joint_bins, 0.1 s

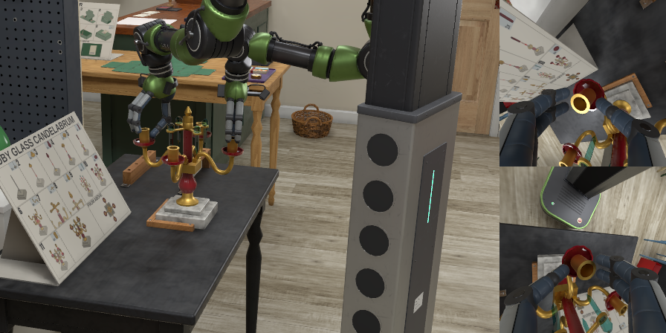R joints -19 -10 108 -14 -93 -106, 371 -87 969, -21 37 -91, -52 74 42, 37, tips 0 -28 145, 12 27 146, -12 26 146. L joints -27 30 57 16 -85 100, 585 -3 968, 9 40 -91, -26 -88 -41, 37, tips 0 27 145, 12 -26 146, -12 -27 147. Torso joints 822. Base. Camera -648 1371 1491, 52 -79 -32, -83 -56 3

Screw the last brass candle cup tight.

128 128 127 128 129 129 71 128 131 128 128 125 128 128 125 128 128 128 126 128 129 128 70 128 125 128 128 131 128 128 132 128 128 128 128 128
